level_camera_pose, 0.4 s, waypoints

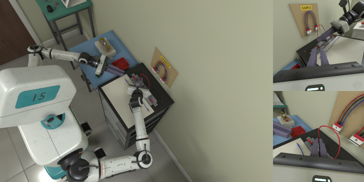R 118 1065 587, 16 50 85, 98 0 -18, 5. L -10 1046 620, 92 34 -18, -19 0 -98, 14. Base. Camera 1128, 8 90 42, 100 -8 0
R529766397516550585598500482005 L497761405592534482481500402014 B500500500

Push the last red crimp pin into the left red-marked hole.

R529769397516551584598500482000
